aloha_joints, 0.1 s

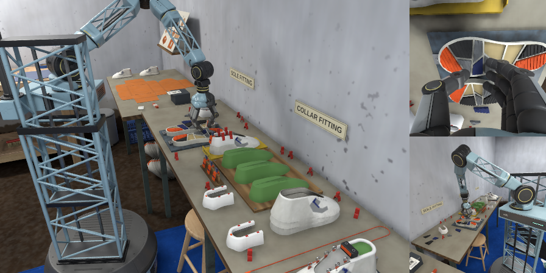R joints 51 53 -43 112 59 40 123, 118 -604 73, 0 0 -100, -27 96 0, 34, tips 0 -29 175, 30 25 178, 0 28 178, -30 24 177. Torso joints 626. Base. Camera -1347 -595 717, 90 -1 -44, -2 -100 -3
[0.894, 0.933, -0.754, 1.950, 1.021, 0.705, 2.140, 0.23, 0.000, -0.029, 0.175, 0.030, 0.025, 0.178, 0.000, 0.028, 0.178, -0.030, 0.024, 0.177, 0.626, 0.000, 0.000, 0.000]

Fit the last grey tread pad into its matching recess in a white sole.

[0.837, 0.911, -0.751, 1.968, 1.005, 0.697, 2.148, 0.27, 0.000, -0.034, 0.176, 0.030, 0.032, 0.178, 0.000, 0.032, 0.178, -0.030, 0.032, 0.178, 0.626, 0.000, 0.000, 0.000]
